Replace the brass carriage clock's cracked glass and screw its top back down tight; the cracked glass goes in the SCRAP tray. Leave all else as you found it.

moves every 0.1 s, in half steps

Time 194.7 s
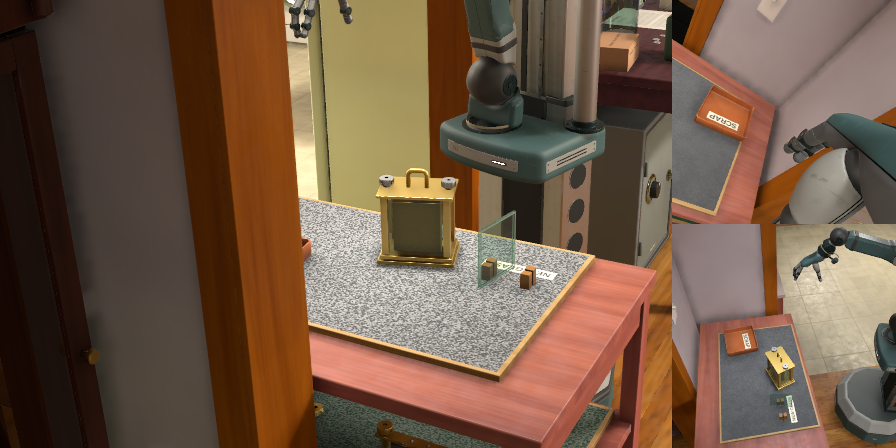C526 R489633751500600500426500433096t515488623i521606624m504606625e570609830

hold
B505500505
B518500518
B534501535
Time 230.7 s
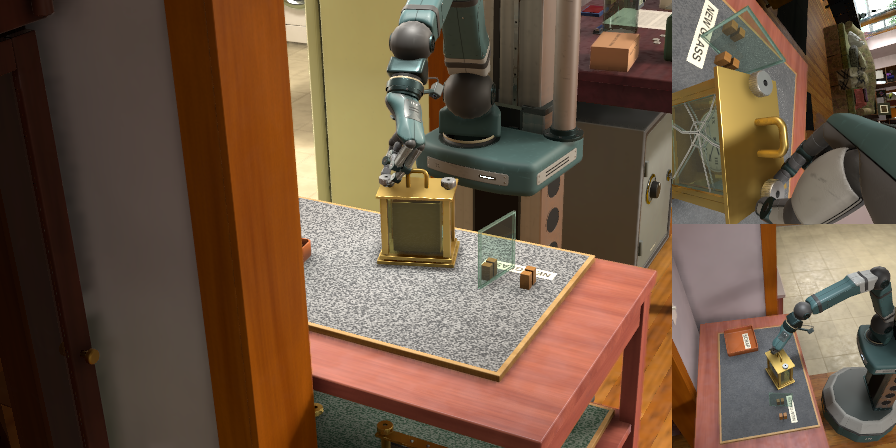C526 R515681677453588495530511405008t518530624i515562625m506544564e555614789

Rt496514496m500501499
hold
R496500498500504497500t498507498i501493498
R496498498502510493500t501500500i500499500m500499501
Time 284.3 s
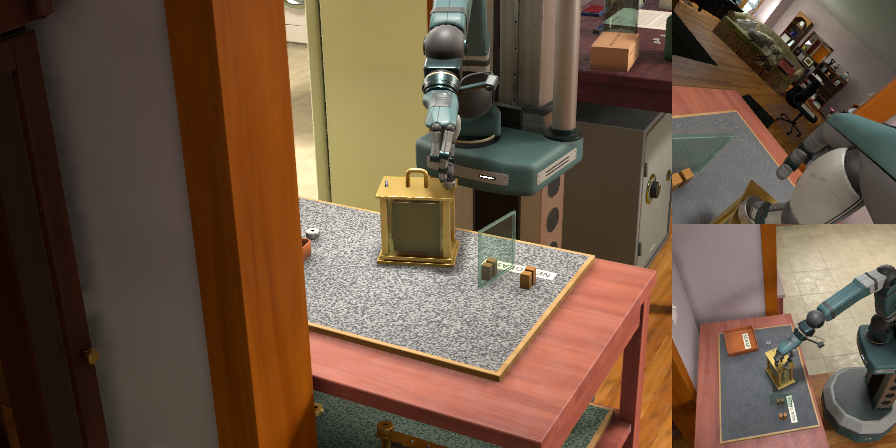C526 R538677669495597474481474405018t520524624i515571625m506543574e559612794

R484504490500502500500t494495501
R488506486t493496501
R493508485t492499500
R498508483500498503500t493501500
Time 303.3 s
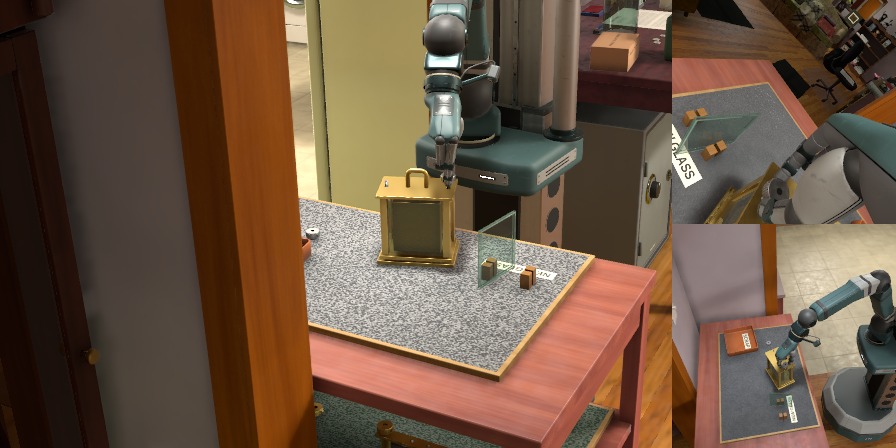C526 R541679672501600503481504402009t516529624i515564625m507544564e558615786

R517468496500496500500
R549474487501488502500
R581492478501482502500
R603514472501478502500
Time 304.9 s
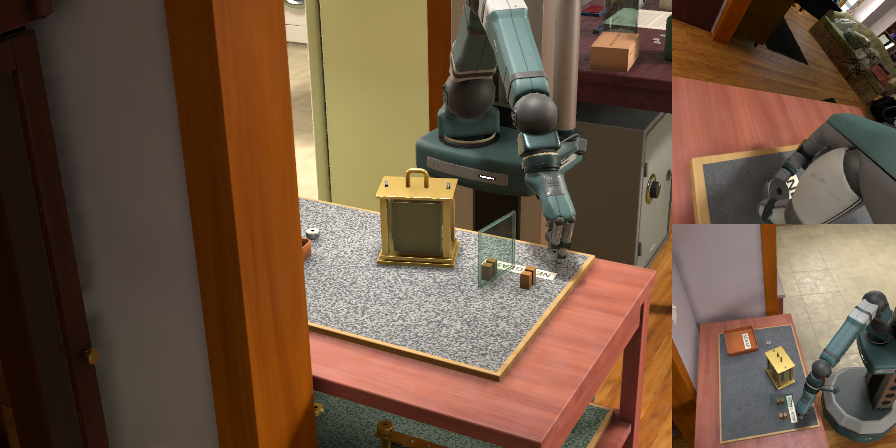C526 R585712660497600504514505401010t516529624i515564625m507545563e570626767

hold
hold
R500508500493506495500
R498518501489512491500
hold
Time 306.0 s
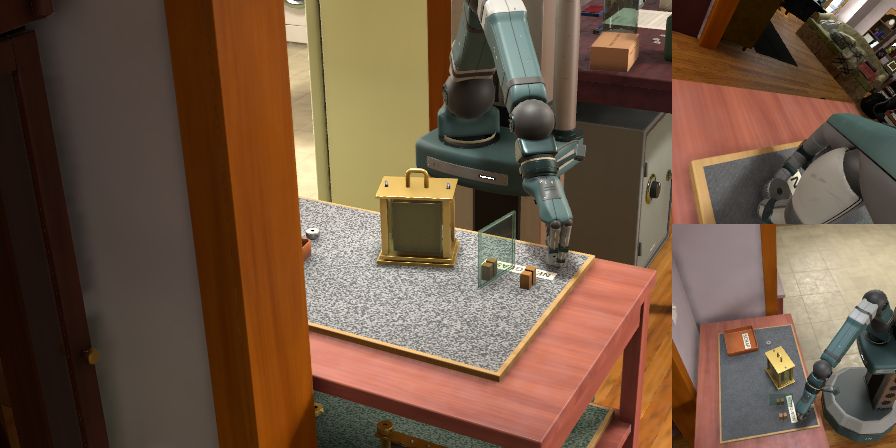C526 R585714659501600500509500400010t515529624i515564625m507545563e570625768

Rt500497500i500503500
Rt500495500i500504500
Rt500494500i500506500m500499505
Ri500504500m500498507
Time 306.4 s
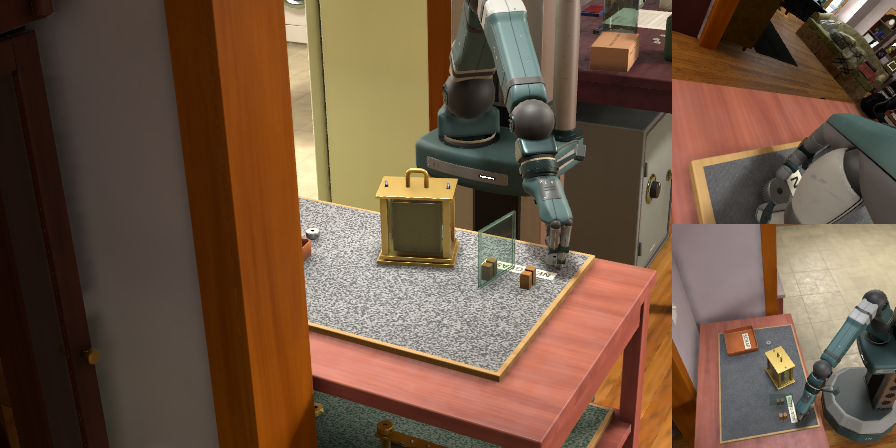C526 R585714659501600500509500400017t515524624i515569625m507544564e570625768

Rt500498500m500499507
R500496500m500500506
R500478500
R500456500
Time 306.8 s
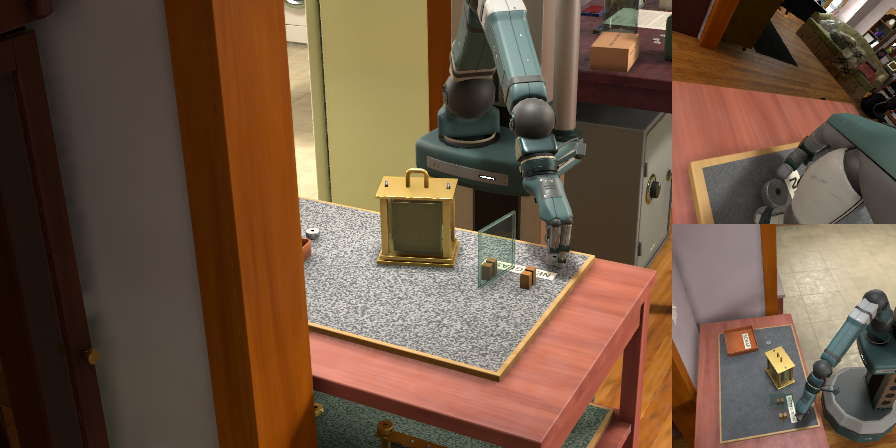C526 R585714659501600500509500400020t515522624i515571625m507543572e569625769

R500448500
R500452500m500500501
R500470500
hold
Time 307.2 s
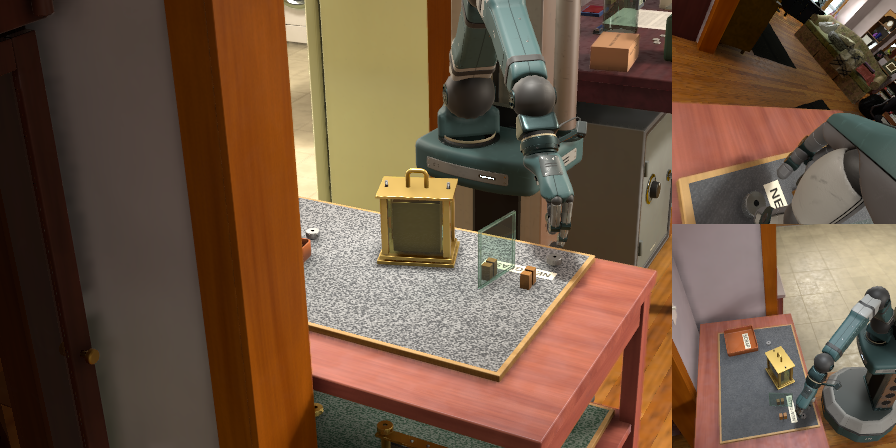C526 R585704659501600500509500400020t515522624i515571625m507543574e569623771

hold
hold
Rt500499501i500502501m499500501
Rt500492501i501510502m499501511
Rt500480502i502521502m498512533
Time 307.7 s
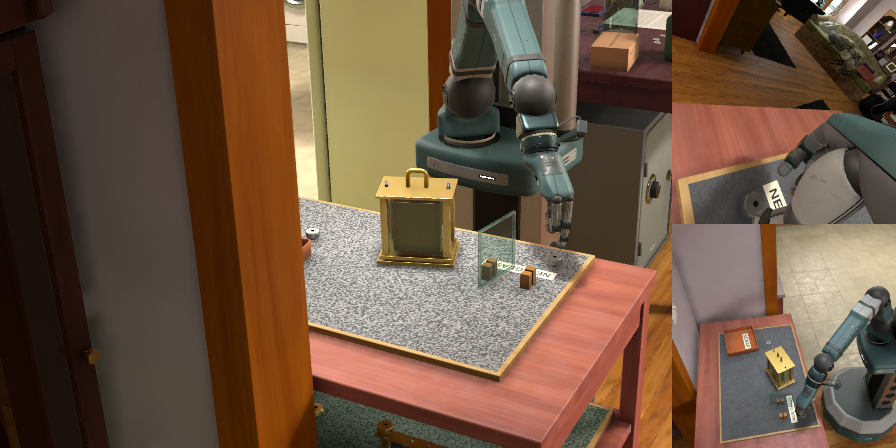C526 R585703659501600500509500400028t515517625i516579627m506543582e569623771

Rt500472499i502527499m498542546
Rt500475497i505522497m498554537
Rm500548516
Rt500493498m500527502
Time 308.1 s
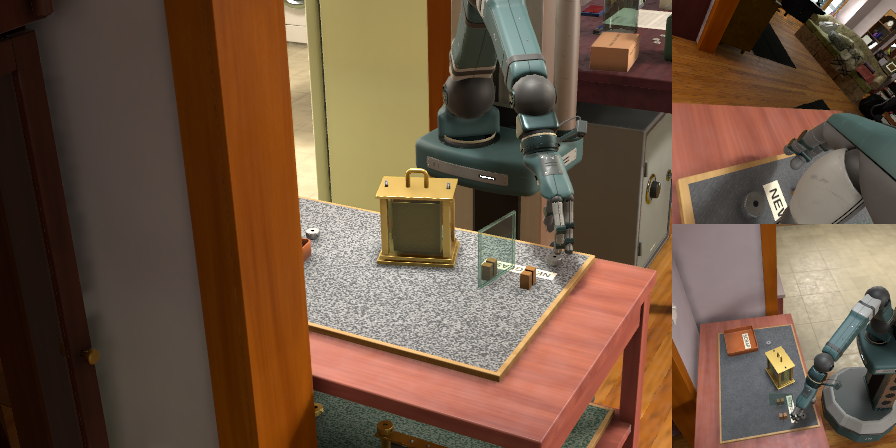C526 R585703659501600500509500400094t515490624i520604625m504595626e569623771

hold
hold
R494478502499502498500t500508502i500496501m500496500
R487454503497502500500t500517502i500488501m500488500
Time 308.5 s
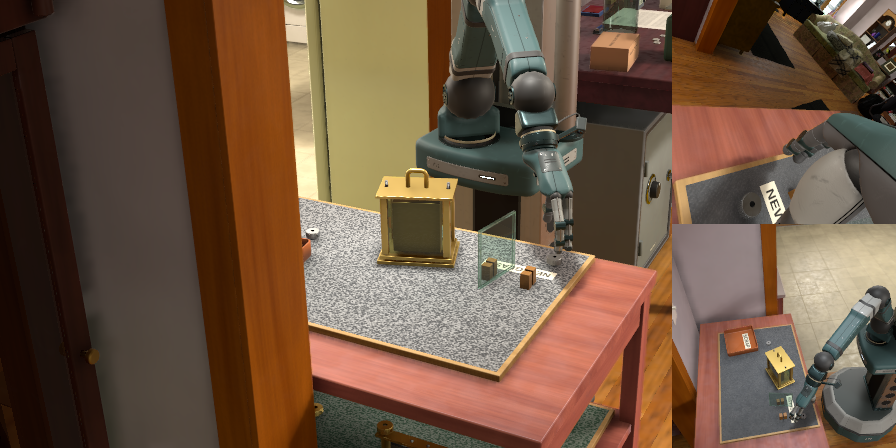C526 R584700660502600499508499400094t515493624i521601626m504603626e569622772

R467432510494504500500i500489500
R443422517490508501500t500511500i500492499m500489500
R422422523486510502500t500508499i500492499m500488500
R406428526484512503500t500510500i500488500m500488500
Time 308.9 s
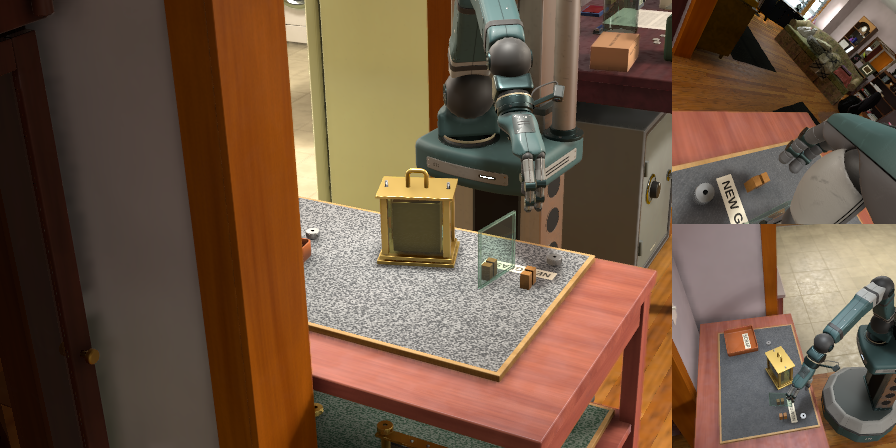C526 R574686662501600492503492400067t515507625i521589625m504589626e566617782

R397440528484514503500t500511500i500488500m500488500
R391448530483516504500t500511500i500488500m500488500
R386454530481518506500t500509500i500488500m500488500
R386462530482518507500t500508500i500495500m500494500
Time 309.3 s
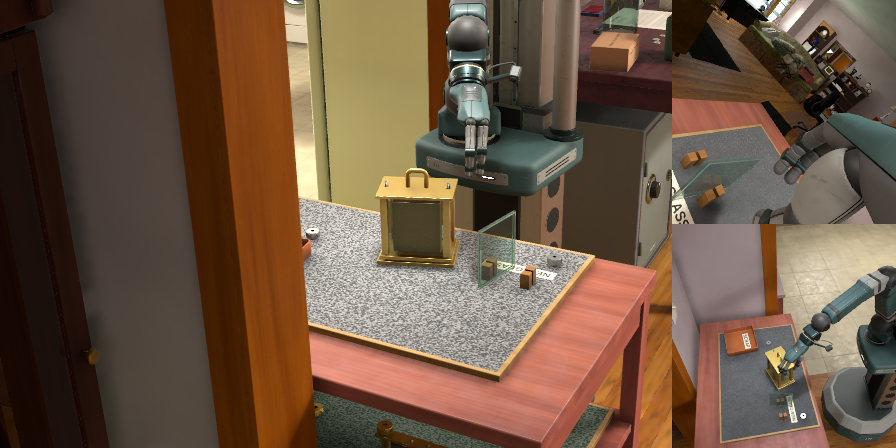C526 R552674668496598479492479403038t515520625i521573625m504574626e562612794

R390472529484516509500t500503500i500495500m500495500
R399482526484516509500t500499500i500499500m500499500
R420496521487512506500t500504499i500495499m500497499
R446506514493508504500t500501500i500499500m500499500
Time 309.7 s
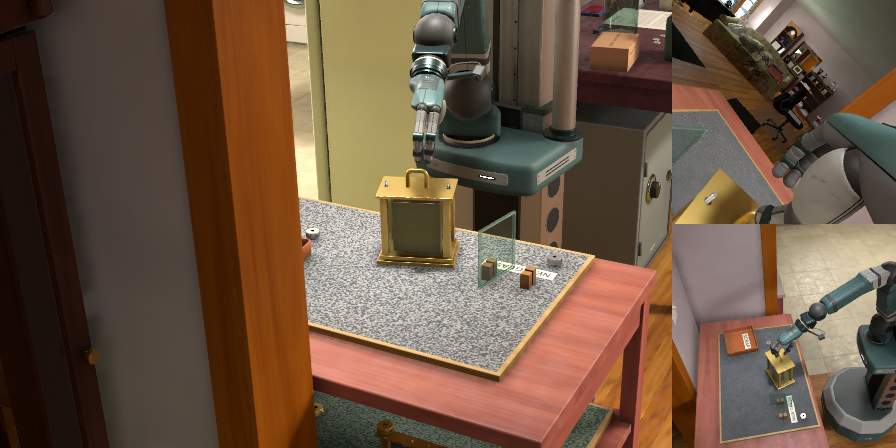C526 R530670674488594468482466408029t515525624i521568625m504569625e560610801

R471506506497504503500t500505499i500498499m500498499
R487504503t500501500i501501500m500499500
Rt500499500
Rt500499500
hold
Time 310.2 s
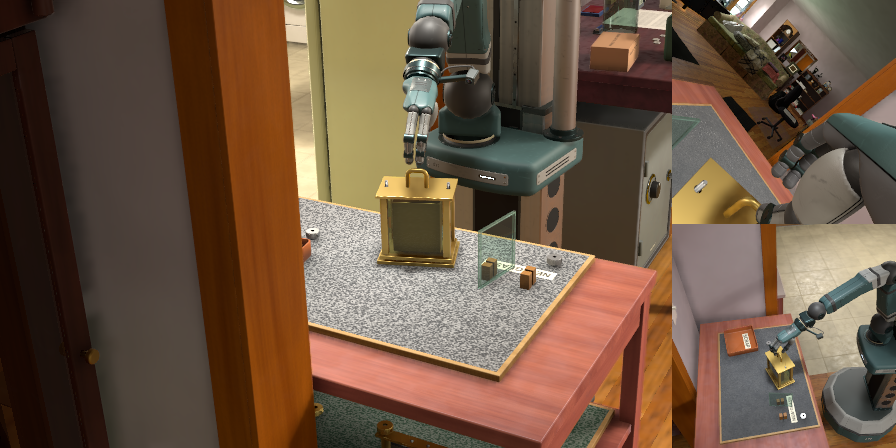C526 R528671674486594468481466408027t515526624i522568625m504568625e559610801

Rm500501500
R500508500
R499526498
R499536498
R499536498
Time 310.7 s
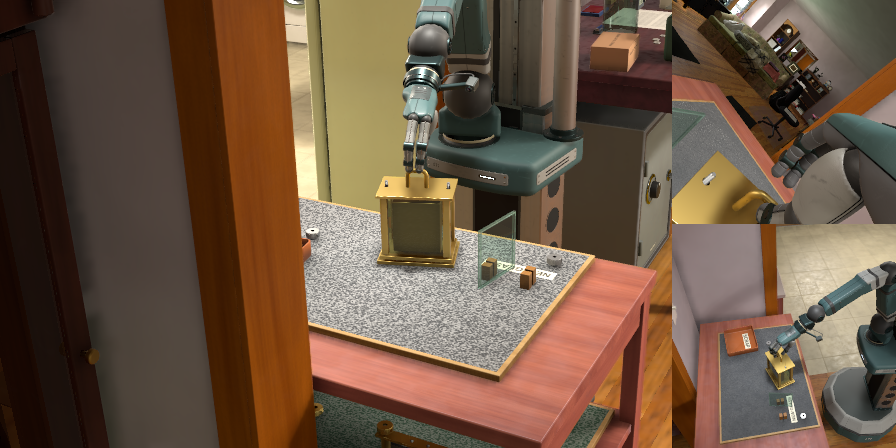C526 R527675674486594468481466408028t515526624i522568625m504569625e559611800

R500524500499500498500
R500512500
hold
R498500501500500500500
hold
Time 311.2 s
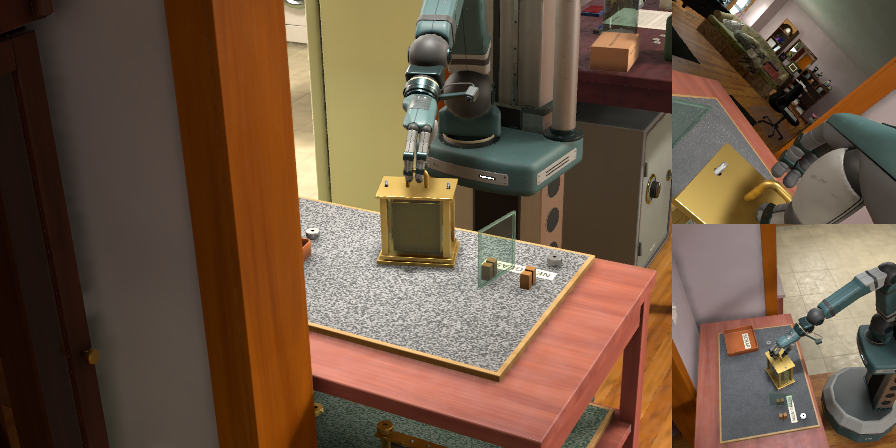C526 R527679674486594468481466408028t515526624i522568625m504569625e559611799

Rt500504500i500497500m500495500
hold
Rt500504500i500496500m500495500
Rt500503500i500496500m500495500
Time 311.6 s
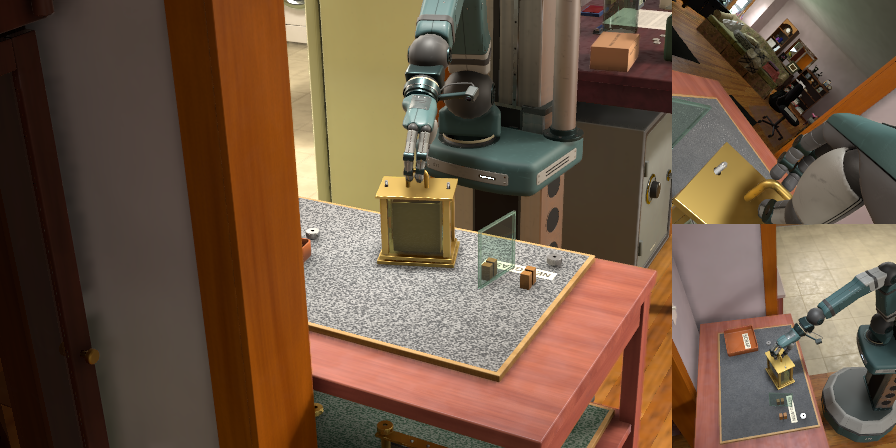C526 R527679674486594468481466408019t515530624i522565625m504563625e559611799

Rt500503500m500495500
Rt500503500i500496500m500495500
Rt500503500i500496500m500495500
Rt500503500i500496500m500495500
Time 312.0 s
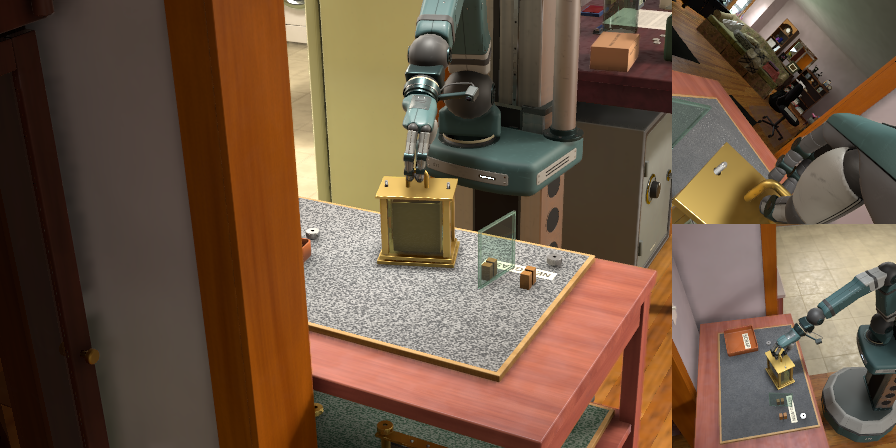C526 R527679674486594468481466408010t515533624i522560625m504557625e559611799

Rt500504500i500496500m500495500
Ri500496500m500495500
Rt500504500i500496500m500496500
Rt500504500i500496500
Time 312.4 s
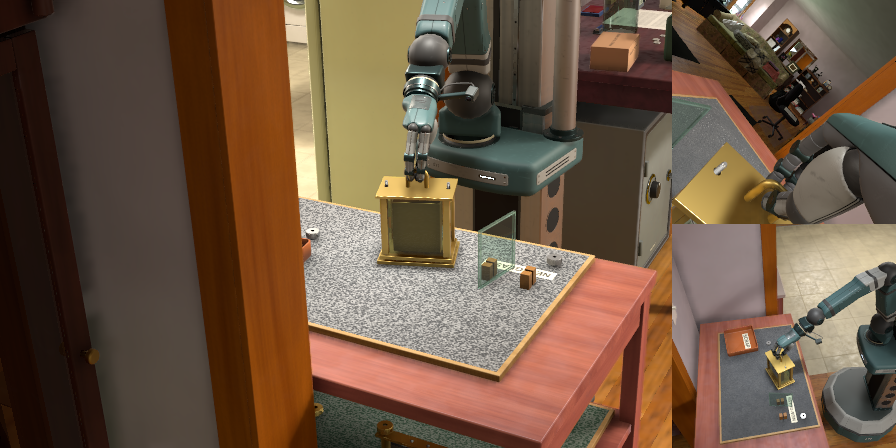C526 R527679674486594468481466408001t516537624i522555625m504551626e559611799

Rt500504500i500495500
Rt500501500i499500500
Rt500504498i499499498m500497498
Ri499499498
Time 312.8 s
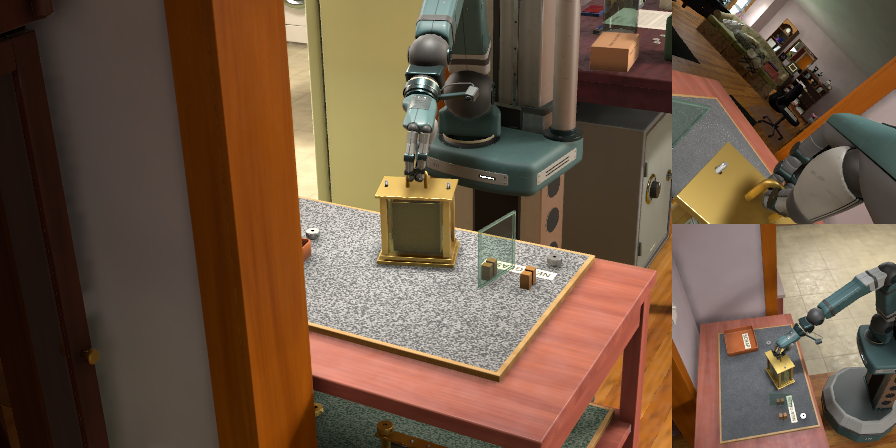C526 R527679674486594468481466408000t515539624i521552624m504551625e559611799

R500494500t500506498i500497499m500496498
R500482500
R500470500
R500464503t501508498i500497499m501496499
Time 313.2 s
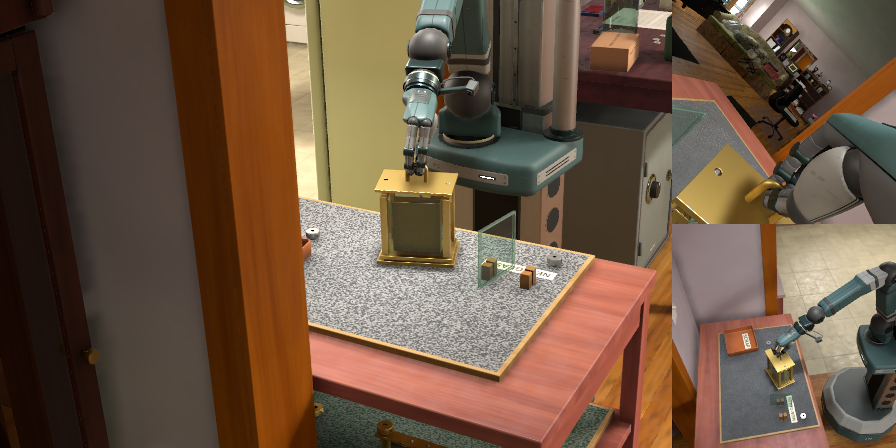C526 R527675674487594468481466408000t515539624i521551624m504550625e559611800

R500468503t501509497i500496498
Rt501510497i499495498m501496498
Rt501511496i499494498m500497498
Rt501511496i499493498m500496498
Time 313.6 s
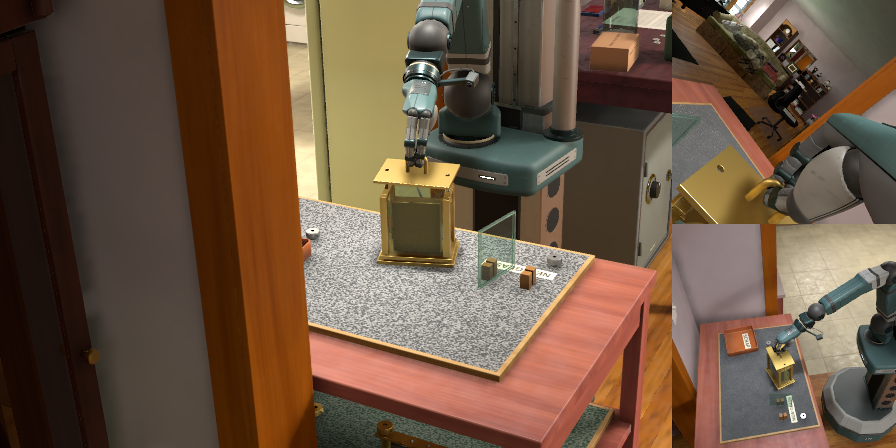C526 R527672674486594468481466408000t516540624i521552625m504549625e559610801

hold
R499486496i500493497
R498466486t501511496i500493497
R493468461
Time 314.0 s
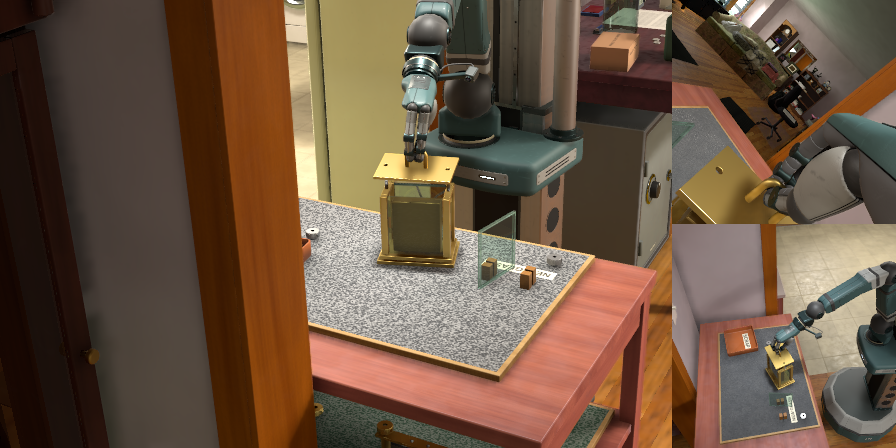C526 R527668672487594468481465408000t516540624i521551624m504548625e559611800

R488490428500498500500
R484520405
R483542401
R484554408
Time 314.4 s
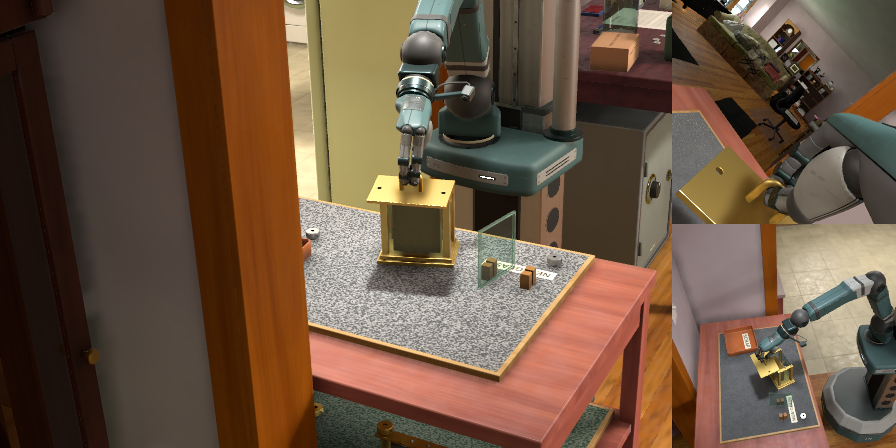C526 R524672655487594468481466408000t516541624i521551624m504548625e555617783

R485560410498498501500
R487566411
R487570414
R486574417
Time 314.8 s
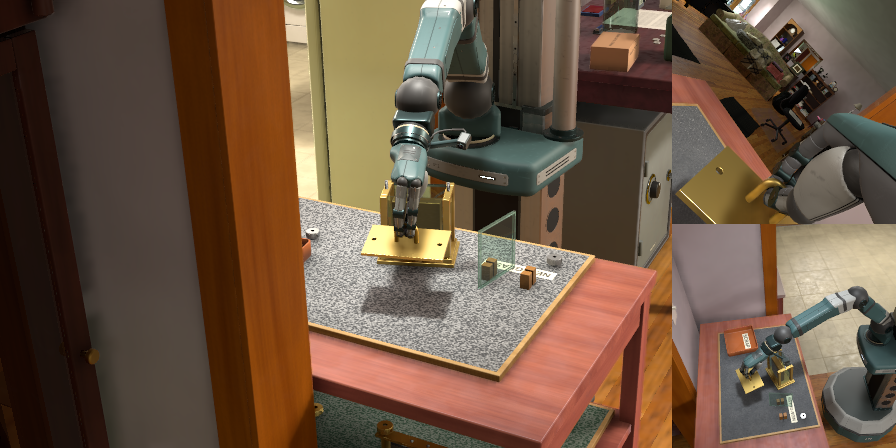C526 R520689633487594468483466407000t516541624i521551624m504548625e550630764

R487576421
R489578433
R492574451498500501500
R495562473
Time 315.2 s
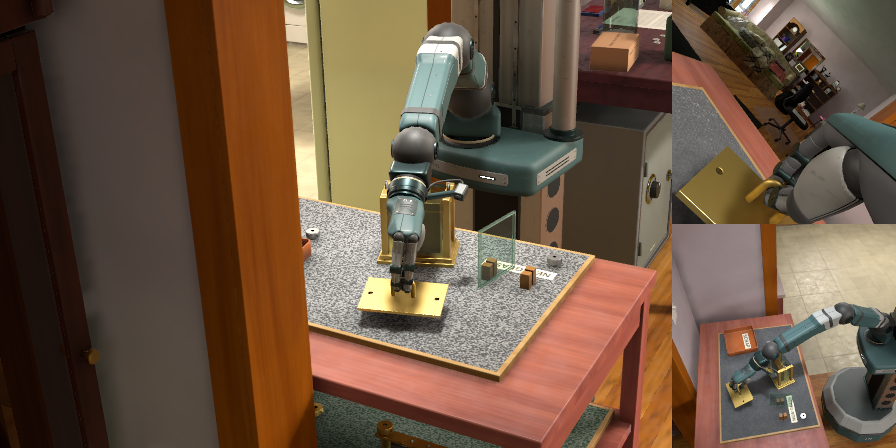C526 R518703621488594468483467407000t516541624i521551624m504548625e547647750

R498546489
R499528498
Rt502511496i499492496m500498499
hold
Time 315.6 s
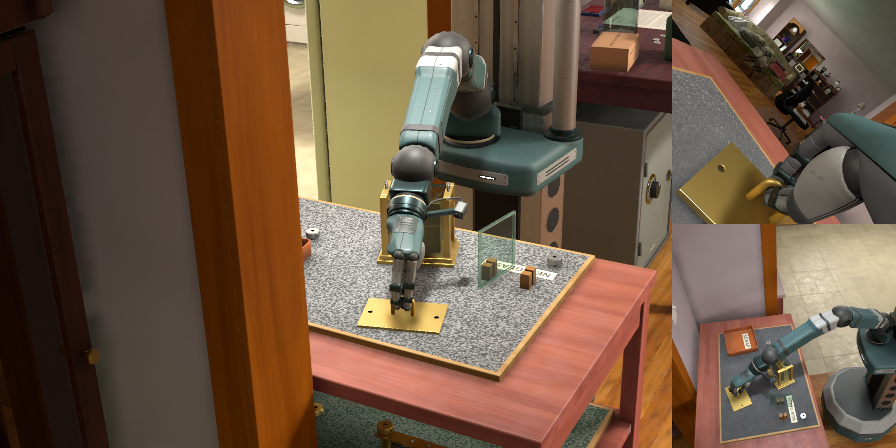C526 R518711620487594468483466408000t516541624i521550624m504548625e546651747

hold
R501498502500500500500
R500500500t501505499i500496499m500499500
Rt500499500i500500501m501500500
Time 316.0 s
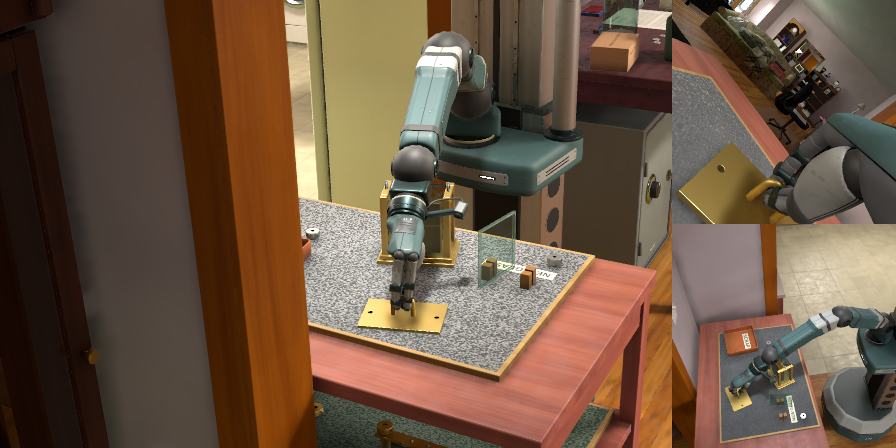C526 R518711620487594468483466408000t515540624i521551624m504549625e546651747

Rt500498500i500502500m500502500
Rt500496499i500504499m500504499
Rt500490500i500512500m499516500
Rt500485500i500515501m500518500
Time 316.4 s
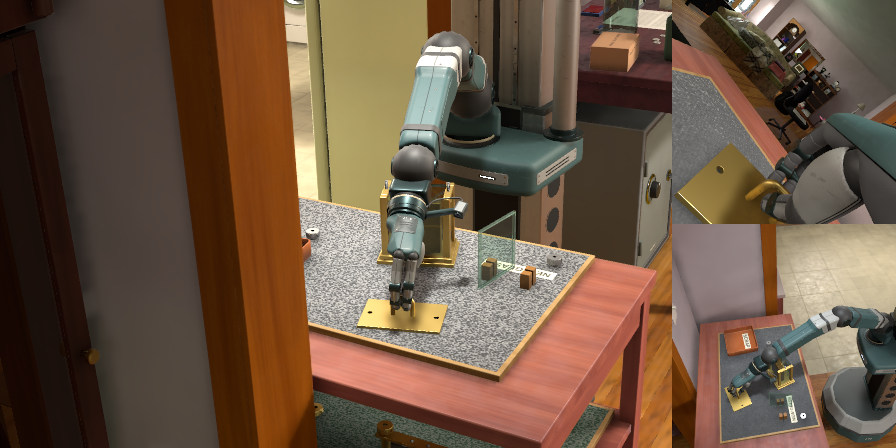C526 R518710620487594468483466408012t515532624i521559624m504559625e546651747

Rt500490500
Rt500496500
Ri500502500
hold
R500492500
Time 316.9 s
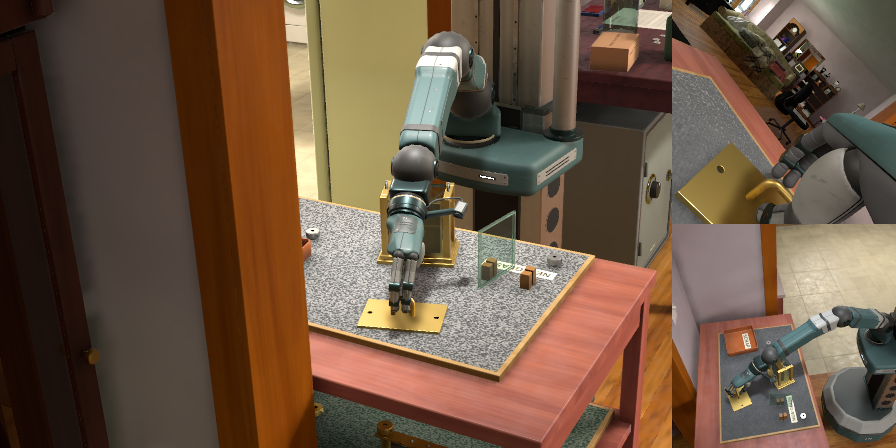C526 R518711620487594468483466408027t515525624i521568625m504568625e546651747

R500480500
R501472502
R501472502
R500480500
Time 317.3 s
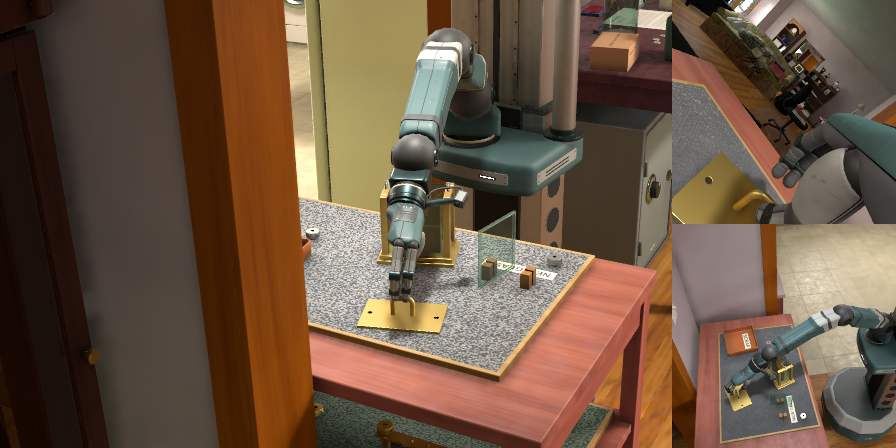C526 R518705620487594468483466408027t515525624i521568625m504568625e547649748

R500490500
hold
hold
hold
R500480513t500504500i500496500m500496500
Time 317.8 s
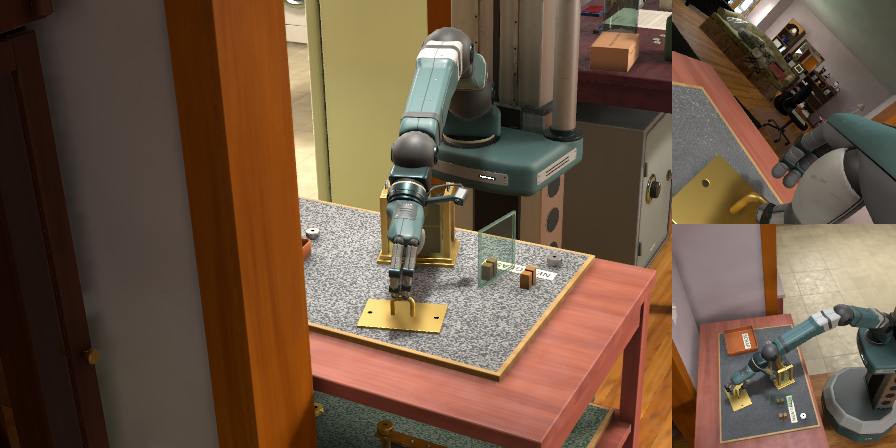C526 R518704620487594468483466407027t515526624i521568625m504568625e547649748

R502458527504500499500
R509440556509500498500t500504500m500496500
R514434578513500497500t500501500i500500501m500499500
R517430596516502497500t500502500i500498500m500499500
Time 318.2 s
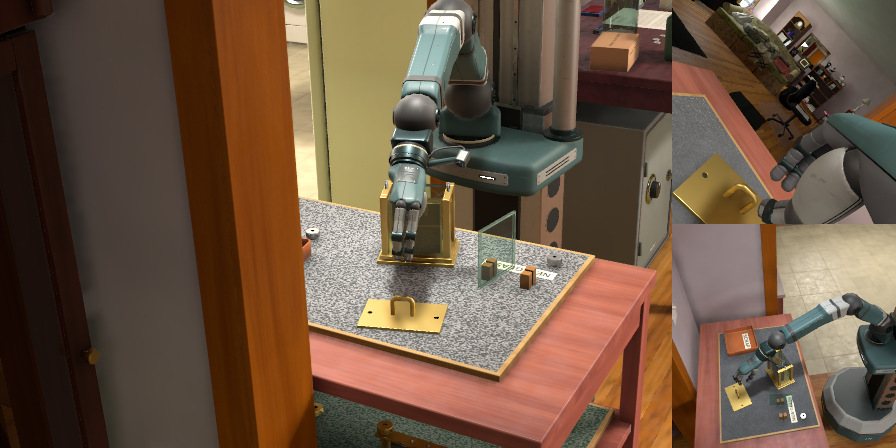C526 R520694630488595473482471406019t516530624i521564625m504564625e549637757

R516432605517502496500i500498500m500498500
R519436608520502496500t500503500i500497499m500499500
R520440612520500496500t499501500i500499500m500499500
R520448615520502496500t500503500i500497500m500499500
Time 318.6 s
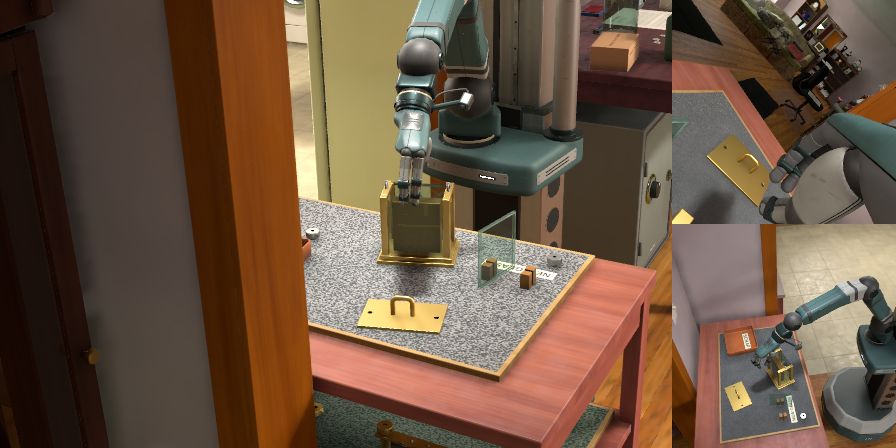C526 R525679657491599486481485403015t515532624i521562625m504563625e553621775

R520460615522502495500t500499500i500501500m500501500
R520480612522502495500i500501500m500500501
R517502602519502494500
R510524570513500497500m500499500
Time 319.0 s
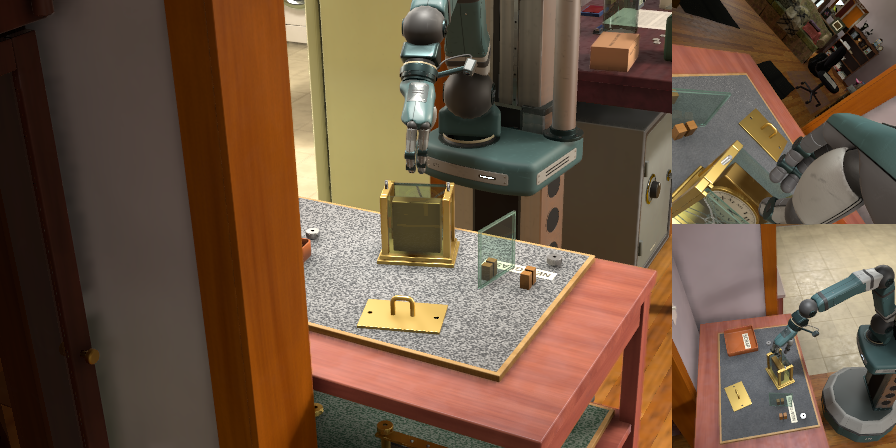C526 R528675678495600498479496402016t515531624i521562625m504563626e557613793

R505536533507500499500
R501528510
R500510503
hold
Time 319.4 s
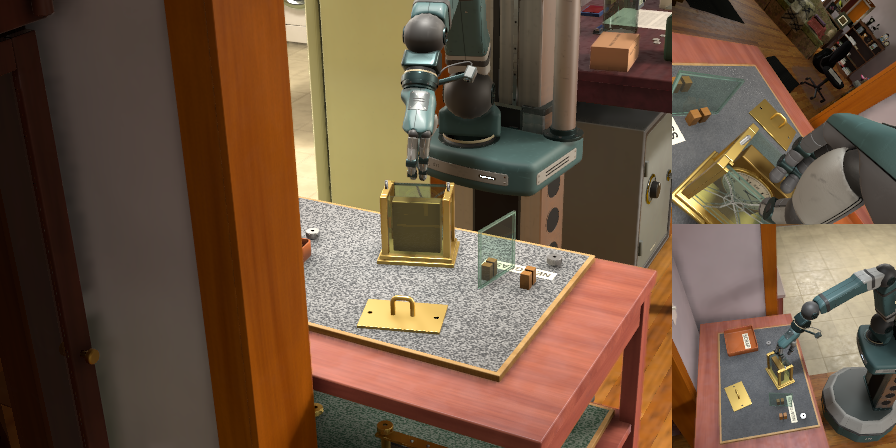C526 R529680682495600500479499402016t515531624i521562625m504562625e558612795

hold
R499520498
R500536500
R499540498
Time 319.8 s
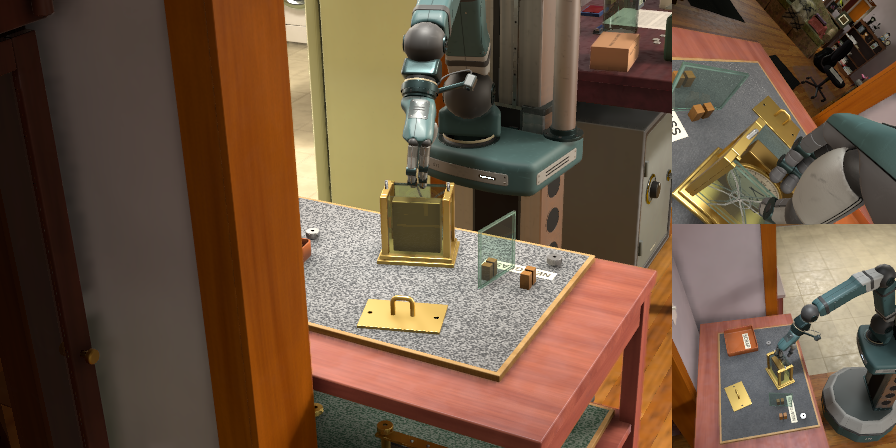C526 R529685682495600501479500402016t515531624i521562625m504562625e557612794

R500532500
R500518500
hold
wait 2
Rt500504500i500496500m500495500
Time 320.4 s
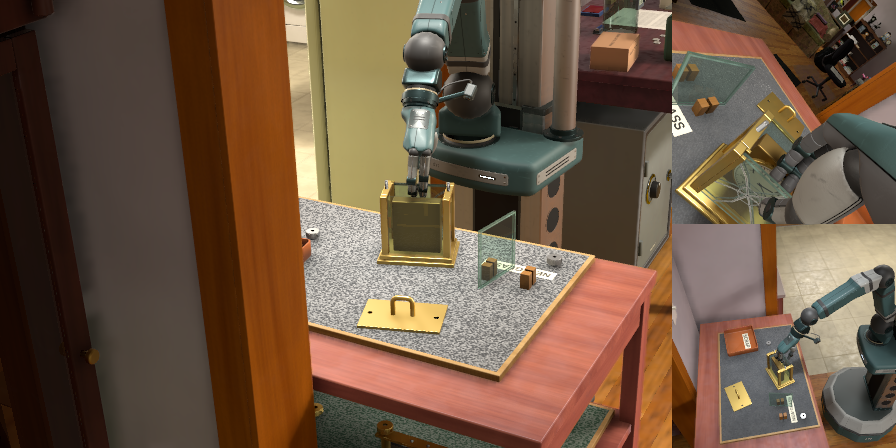C526 R529689682495600501479500402016t515531624i521562625m504562625e557613793

hold
Ri500495500m500495500
Rt500503500i500495500m500495500
Rt500503500i500495500m500495500
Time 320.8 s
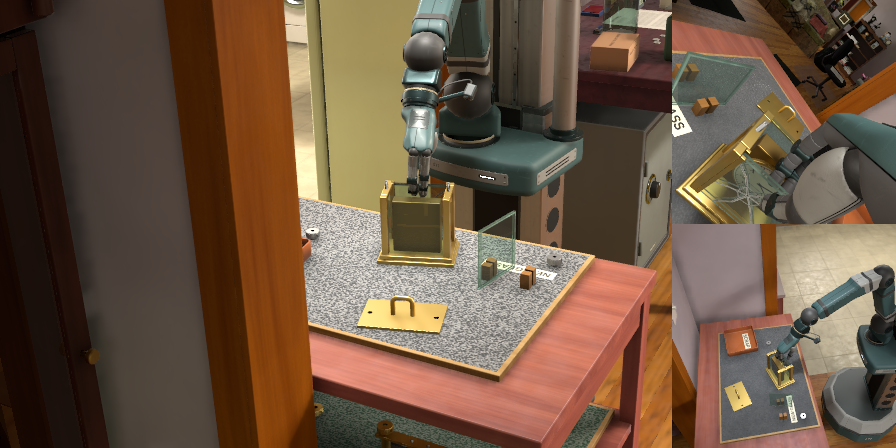C526 R529689682495600501479500402006t515535624i521557625m504556625e557613793

Rt500503500i500495500m500495500
Rt500503501i500495500m500499500
Rt500501500i500498499m500498499
Rt500507497i500495497m500496497
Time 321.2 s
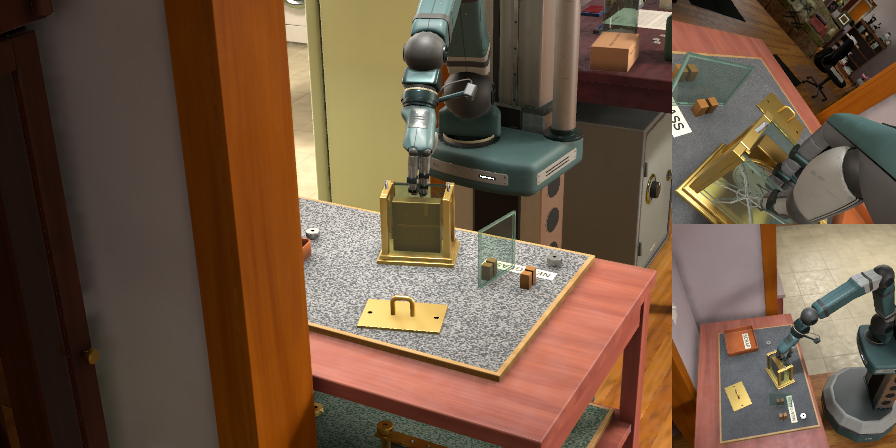C526 R529689682495600501479500402002t515537625i521553626m504554626e557613793

Rt501513495i499492496m500494497
R498494501t501514494i499491496
R498480501t501514495m500494498
R500466500i499491496
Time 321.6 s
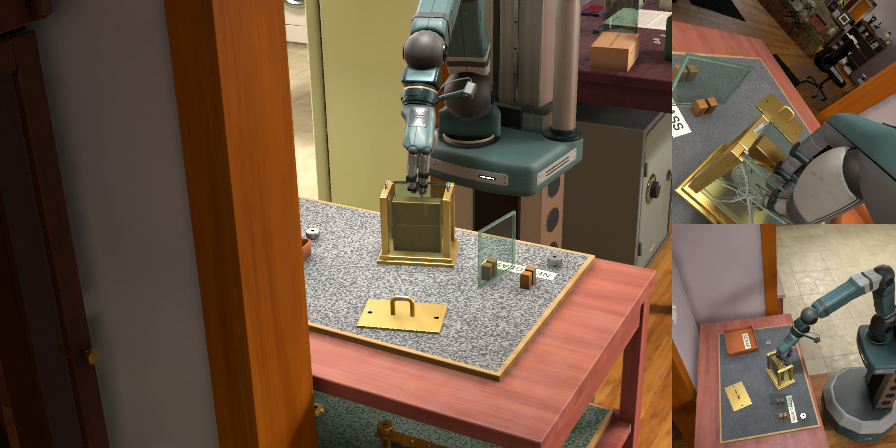C526 R529687682495600501479500402000t515538624i521552625m504553625e557613793

R501454502m501494497
R501442502
R500430500
R498424501
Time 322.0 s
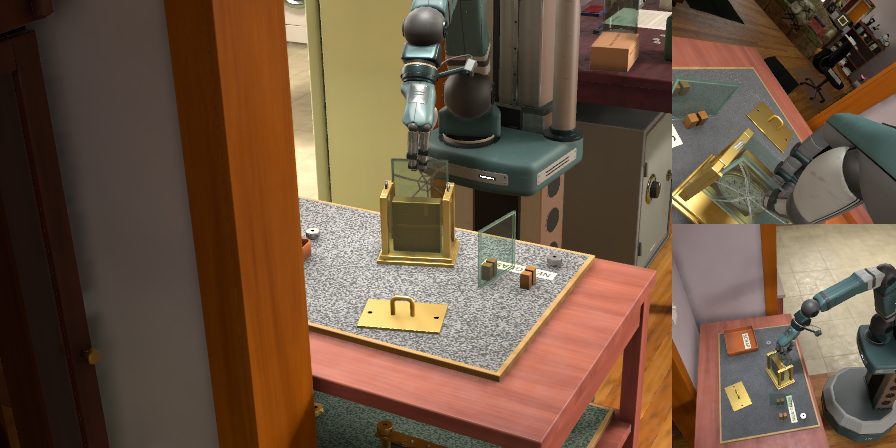C526 R529677682495600501479500402000t515538624i520552625m505552625e558612795

R498422501
R500430500
R500442500
R500460500
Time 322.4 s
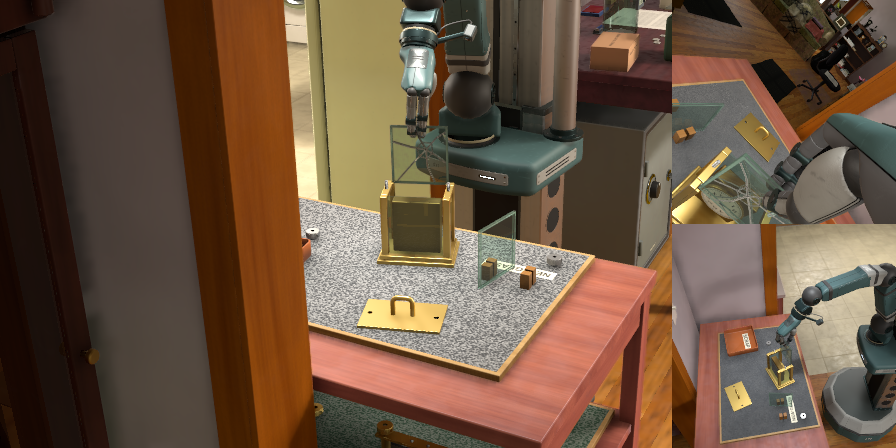C526 R529660682495600501479499402000t515538624i520552625m505552625e558612796

hold
R500496500
hold
hold
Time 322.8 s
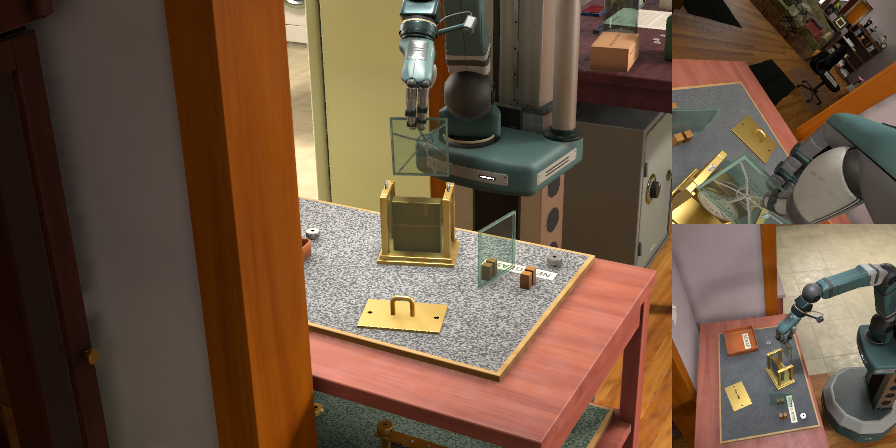C526 R529658682495600501479500402000t515538624i520552625m505552625e558612796

R483488499498504501500
R464478494496506501500
R438482493491512502500
R419492488487514503500
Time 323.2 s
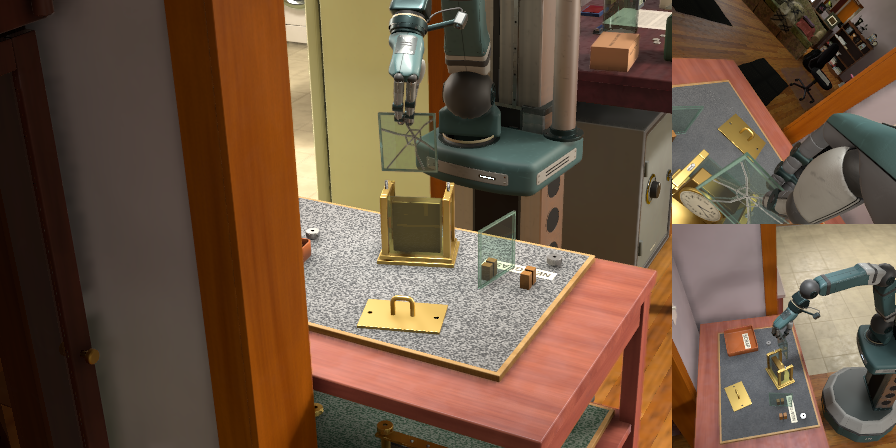C526 R522655681494600498475496403000t515538624i520552625m505552625e556612795

R407502487484516506500
R405512487485516507500
R406518489485514507500
R407520487485514507500
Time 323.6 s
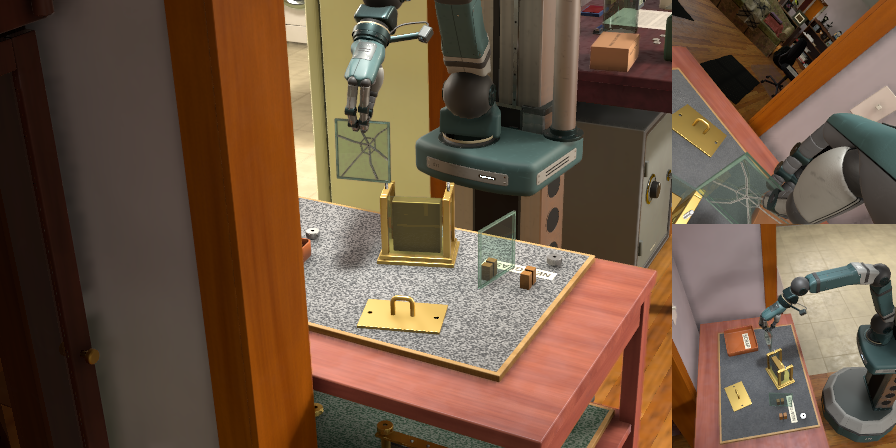C526 R505657678490599489465486407000t515538624i520552625m505552625e552614792

R407524487485514507500
R407526487487512509500
R409530486487512509500
R410530485487512509500
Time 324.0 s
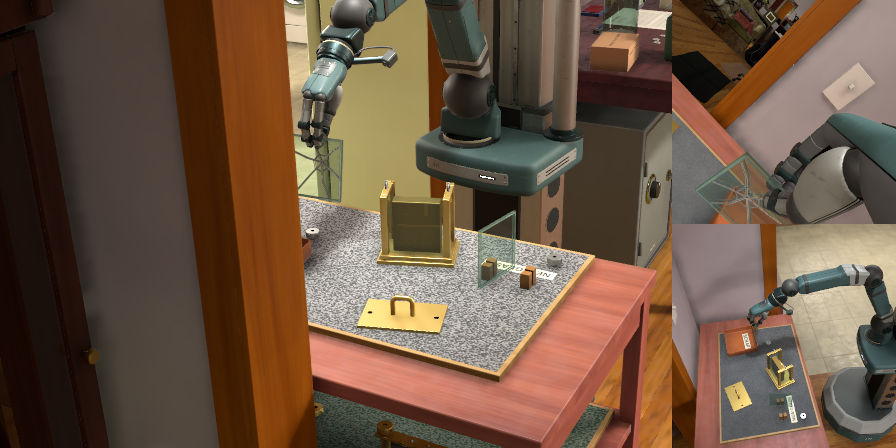C526 R483663674482596480457474414000t515538624i520552625m505552625e546616788

R412532486487512509500
R414536487487510509500
R416540485487510509500
R416544485488510510500
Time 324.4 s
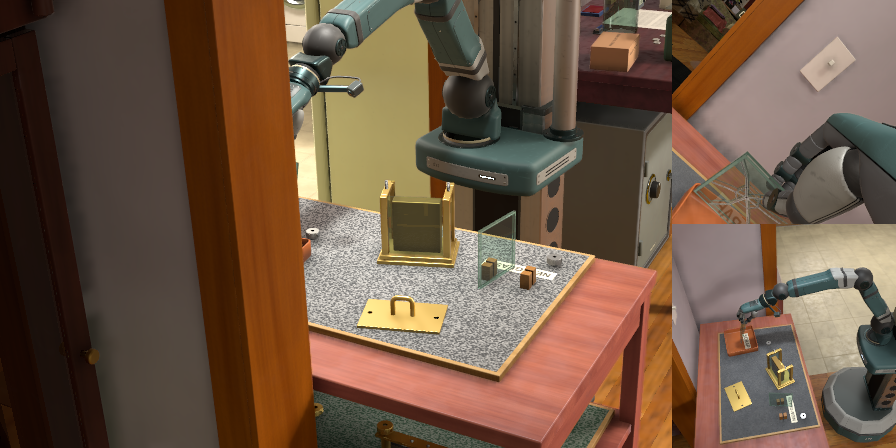C526 R464670671475593473452463420000t515538624i520552625m505552625e538621782

R419548485489508509500
R426550487489508509500
R448548492492506507500
R469540495495504504500
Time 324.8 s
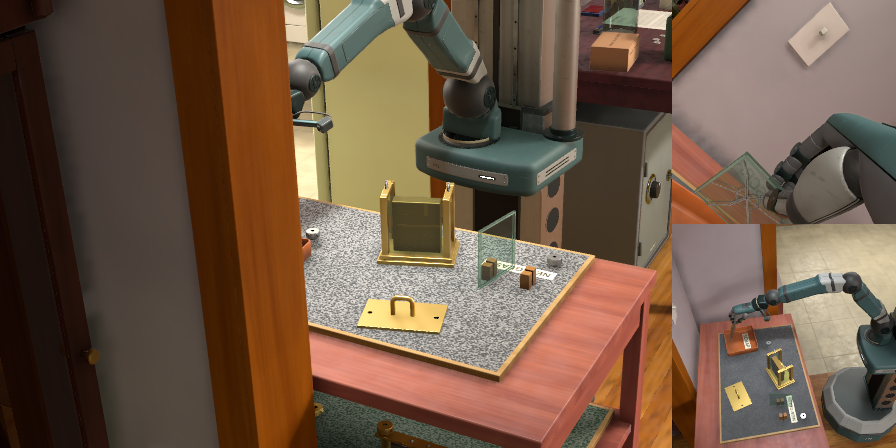C526 R449681668468589468450456426000t515538624i520552625m505552625e531628776

R487522498
R496508501
hold
hold
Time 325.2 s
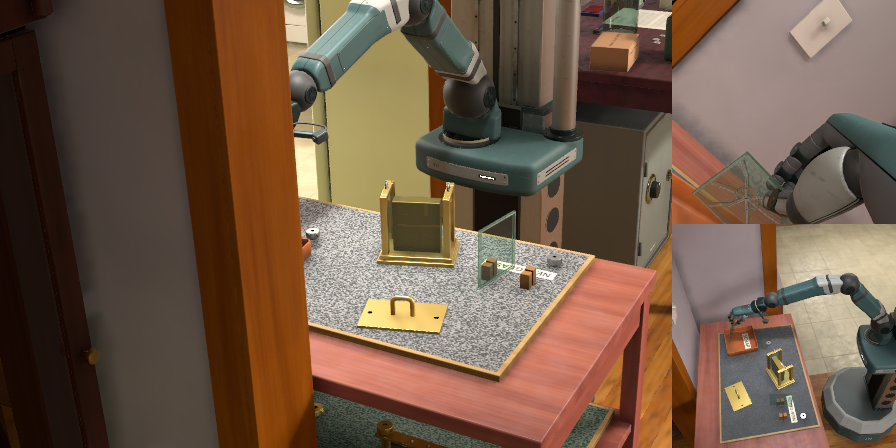C526 R447684667467589467450455426000t515538624i520552625m505552625e529629775

R493512495498500501500
R487526490
R487536490
R491534492
